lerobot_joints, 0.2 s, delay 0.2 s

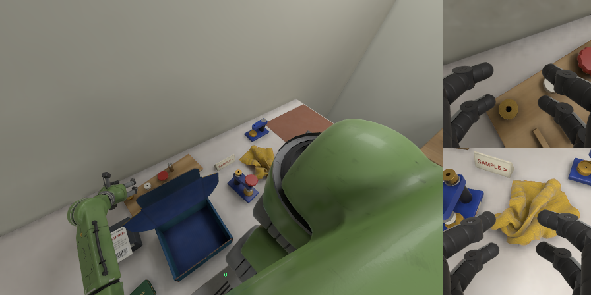R joints 89 -21 84 41 103 -143 55, 261 -557 1058, 67 21 -71, 29 -96 0, 40, tips 18 -28 146, 18 28 147, -18 28 147, -18 -28 147. L joints -9 -12 50 61 36 -67 83, 634 45 964, 61 -36 -71, -51 -86 0, 47, tips 18 32 147, 18 -31 146, -18 -31 146, -18 31 146. Torso joints 817. Base. Head -40 50. Camera 91 -50 1659, 49 -41 -77, -64 -77 0
{"right_j1.pos": 88.6, "right_j2.pos": -21.1, "right_j3.pos": 83.6, "right_j4.pos": 41.1, "right_j5.pos": 103.0, "right_j6.pos": -143.4, "right_j7.pos": 55.4, "right_grip.pos": 32, "right_thumb_x.pos": 18.4, "right_thumb_y.pos": -28.0, "right_thumb_z.pos": 146.4, "right_index_x.pos": 18.4, "right_index_y.pos": 27.8, "right_index_z.pos": 146.5, "right_middle_x.pos": -18.4, "right_middle_y.pos": 27.8, "right_middle_z.pos": 146.5, "right_ring_x.pos": -18.4, "right_ring_y.pos": -27.7, "right_ring_z.pos": 146.5, "left_j1.pos": -8.8, "left_j2.pos": -12.2, "left_j3.pos": 50.3, "left_j4.pos": 61.2, "left_j5.pos": 36.5, "left_j6.pos": -67.5, "left_j7.pos": 83.0, "left_grip.pos": 37, "left_thumb_x.pos": 18.5, "left_thumb_y.pos": 31.6, "left_thumb_z.pos": 146.7, "left_index_x.pos": 18.4, "left_index_y.pos": -31.1, "left_index_z.pos": 146.5, "left_middle_x.pos": -18.4, "left_middle_y.pos": -30.6, "left_middle_z.pos": 146.4, "left_ring_x.pos": -18.4, "left_ring_y.pos": 30.8, "left_ring_z.pos": 146.4, "t1.pos": 816.8, "forward.pos": 0.0, "left.pos": 0.0, "turn_left.pos": 0.0, "pan.pos": -39.5, "tilt.pos": 50.4}

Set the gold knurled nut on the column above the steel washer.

{"right_j1.pos": 88.6, "right_j2.pos": -21.1, "right_j3.pos": 83.7, "right_j4.pos": 41.1, "right_j5.pos": 103.1, "right_j6.pos": -143.5, "right_j7.pos": 55.4, "right_grip.pos": 32, "right_thumb_x.pos": 18.4, "right_thumb_y.pos": -28.2, "right_thumb_z.pos": 147.1, "right_index_x.pos": 18.4, "right_index_y.pos": 28.0, "right_index_z.pos": 146.0, "right_middle_x.pos": -18.4, "right_middle_y.pos": 28.0, "right_middle_z.pos": 146.0, "right_ring_x.pos": -18.4, "right_ring_y.pos": -28.1, "right_ring_z.pos": 145.9, "left_j1.pos": -7.0, "left_j2.pos": -9.7, "left_j3.pos": 47.3, "left_j4.pos": 58.4, "left_j5.pos": 38.6, "left_j6.pos": -65.6, "left_j7.pos": 77.6, "left_grip.pos": 37, "left_thumb_x.pos": 18.5, "left_thumb_y.pos": 31.2, "left_thumb_z.pos": 146.7, "left_index_x.pos": 18.4, "left_index_y.pos": -31.8, "left_index_z.pos": 146.6, "left_middle_x.pos": -18.4, "left_middle_y.pos": -31.3, "left_middle_z.pos": 146.5, "left_ring_x.pos": -18.4, "left_ring_y.pos": 31.7, "left_ring_z.pos": 146.6, "t1.pos": 816.8, "forward.pos": -0.1, "left.pos": -0.2, "turn_left.pos": 0.0, "pan.pos": -39.5, "tilt.pos": 50.4}
